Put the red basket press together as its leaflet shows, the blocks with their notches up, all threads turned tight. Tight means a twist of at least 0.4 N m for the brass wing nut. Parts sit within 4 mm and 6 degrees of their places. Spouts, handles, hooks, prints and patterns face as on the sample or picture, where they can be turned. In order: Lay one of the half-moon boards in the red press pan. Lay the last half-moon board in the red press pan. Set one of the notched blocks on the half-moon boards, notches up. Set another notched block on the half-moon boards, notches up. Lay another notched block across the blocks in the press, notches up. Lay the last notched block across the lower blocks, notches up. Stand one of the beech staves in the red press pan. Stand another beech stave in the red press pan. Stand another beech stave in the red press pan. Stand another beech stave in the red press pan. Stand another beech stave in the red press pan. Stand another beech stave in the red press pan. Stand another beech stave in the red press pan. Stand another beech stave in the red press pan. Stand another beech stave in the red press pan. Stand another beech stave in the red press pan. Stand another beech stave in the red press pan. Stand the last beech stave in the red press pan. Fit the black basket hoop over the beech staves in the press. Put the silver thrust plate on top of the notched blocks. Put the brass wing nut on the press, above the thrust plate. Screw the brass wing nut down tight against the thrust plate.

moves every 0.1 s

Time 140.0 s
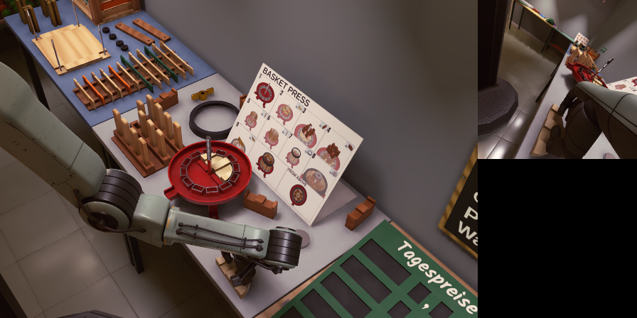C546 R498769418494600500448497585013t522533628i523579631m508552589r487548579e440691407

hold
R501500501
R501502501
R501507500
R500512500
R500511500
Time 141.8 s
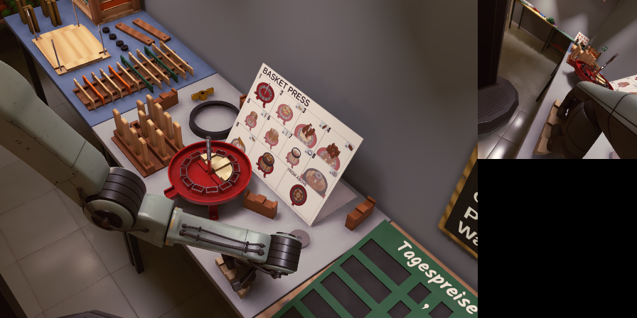C546 R498774419494600500448497585007t522536628i524573630m508552588r487548578e442690406

R500499500t501505498
R500496500t501506498i501494498m500500496r500500496
R500488501500501500500m500500496r500500497
R499478502500503500500t500507498i501493498m500500496r500500497
R498472506500508501500i501493497m500500496r500501497
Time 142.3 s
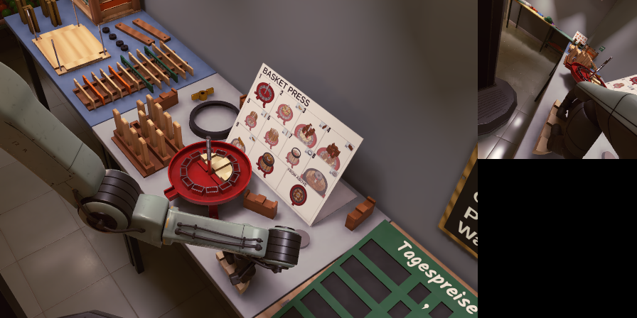C546 R498767419494600500451497587007t522537629i524572631m508552581r487549572e439691407

R496470511500515501500
R494470515500520500500m500500496r500501497
R492472519500525500500
R492475522500529501500m500501498r500501498
R491482524501531501500
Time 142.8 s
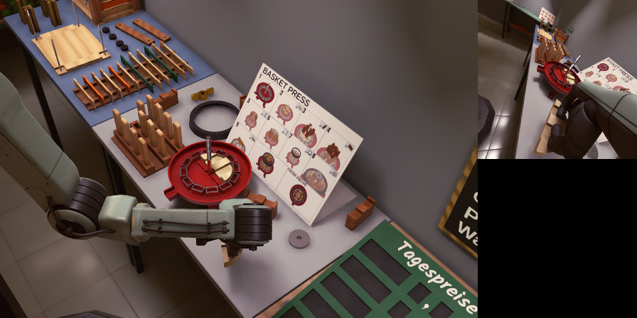C546 R495752429494600501494498600007t522537629i524572631m508553577r487550569e423700409

R491490525501533500500m500501499r500502499
R491496525501534500500
R490498525501534500500
R490500525501534500500
R491500525501534500500
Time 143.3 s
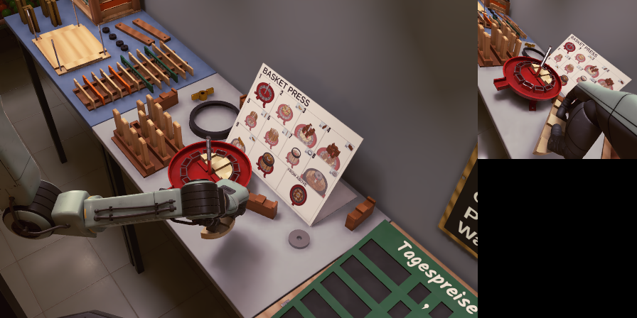C546 R490750443496600505555498584007t522537629i524572631m508554576r487552568e397706414

R492500523500531500500
R492501521500528499500
R493501520500526499500
R493501519500524499500
R493500517500523499500
